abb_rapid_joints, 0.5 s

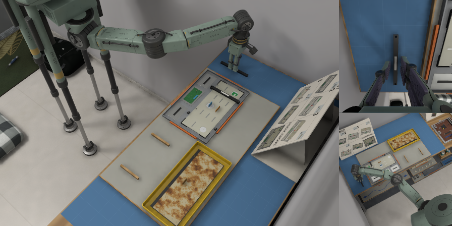R joints -17 100 -89 45 96 -98 -126, 756 431 33, 0 0 -100, 13 -99 0, 25. Torso joints 568. Camera 1366 -527 1165, -44 39 -80, 69 72 -3
MoveAbsJ [-16.6,99.6,-88.9,44.5,96.0,-97.7,-125.8], vmax, fine, tool0;
g_MoveTo 25.3;
Set_torso [568.4];

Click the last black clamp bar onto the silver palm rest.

MoveAbsJ [-15.8,98.5,-88.9,46.1,95.4,-96.9,-124.6], vmax, fine, tool0;
